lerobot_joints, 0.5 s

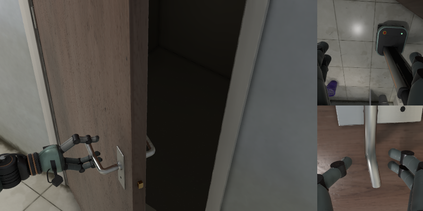R joints -53 1 135 -99 -35 -78, 338 -369 1025, 83 -56 0, 0 0 -100, 59, tips 0 -39 145, 12 37 146, -12 38 147. L joints 14 125 137 125 -75 129, 313 326 1203, 0 0 -100, 0 -100 0, 126, tips 0 75 145, 12 -74 147, -12 -74 147. Torso joints 765. Camera -207 -949 1989, 58 40 -71, 59 -81 3
{"right_j1.pos": -52.5, "right_j2.pos": 0.9, "right_j3.pos": 135.3, "right_j4.pos": -99.4, "right_j5.pos": -35.0, "right_j6.pos": -77.9, "right_grip.pos": 47, "right_thumb_x.pos": 0.0, "right_thumb_y.pos": -38.6, "right_thumb_z.pos": 145.1, "right_index_x.pos": 11.5, "right_index_y.pos": 37.1, "right_index_z.pos": 146.3, "right_middle_x.pos": -11.5, "right_middle_y.pos": 37.5, "right_middle_z.pos": 146.5, "left_j1.pos": 13.7, "left_j2.pos": 125.0, "left_j3.pos": 137.5, "left_j4.pos": 124.8, "left_j5.pos": -75.5, "left_j6.pos": 128.6, "left_grip.pos": 100, "left_thumb_x.pos": 0.0, "left_thumb_y.pos": 75.1, "left_thumb_z.pos": 145.4, "left_index_x.pos": 11.5, "left_index_y.pos": -74.1, "left_index_z.pos": 146.5, "left_middle_x.pos": -11.5, "left_middle_y.pos": -74.1, "left_middle_z.pos": 146.5, "t1.pos": 764.6}

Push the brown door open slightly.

{"right_j1.pos": -62.6, "right_j2.pos": -4.4, "right_j3.pos": 135.0, "right_j4.pos": -119.2, "right_j5.pos": -34.7, "right_j6.pos": -58.1, "right_grip.pos": 47, "right_thumb_x.pos": 0.0, "right_thumb_y.pos": -38.6, "right_thumb_z.pos": 145.0, "right_index_x.pos": 11.5, "right_index_y.pos": 37.4, "right_index_z.pos": 146.3, "right_middle_x.pos": -11.5, "right_middle_y.pos": 37.3, "right_middle_z.pos": 146.3, "left_j1.pos": 13.7, "left_j2.pos": 125.2, "left_j3.pos": 137.5, "left_j4.pos": 124.9, "left_j5.pos": -75.4, "left_j6.pos": 128.5, "left_grip.pos": 100, "left_thumb_x.pos": 0.0, "left_thumb_y.pos": 75.2, "left_thumb_z.pos": 145.4, "left_index_x.pos": 11.5, "left_index_y.pos": -74.1, "left_index_z.pos": 146.5, "left_middle_x.pos": -11.5, "left_middle_y.pos": -74.1, "left_middle_z.pos": 146.5, "t1.pos": 764.6}
